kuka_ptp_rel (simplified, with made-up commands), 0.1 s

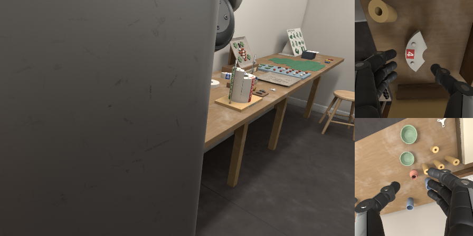R joints -27 138 27 105 -68 37 45, 502 -369 352, 0 0 -100, 0 100 0, 49, tips 0 -35 144, 23 33 146, 0 33 146, -23 33 146. L joints 101 44 -128 69 -64 17 -146, 602 427 100, -1 1 -100, 11 -99 -1, 61, tips 0 40 145, 23 -39 147, 0 -39 147, -23 -39 147. Torso joints 755. Base. Camera -309 49 536, 75 -50 -44, -53 -84 5

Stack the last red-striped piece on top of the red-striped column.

R: GRIP(50.5)
L: PTP_REL {A1 -0.26, A2 0.02, A3 -0.06, A4 -0.15, A5 0.26, A6 -0.03, A7 -0.07}
L: GRIP(62.4)
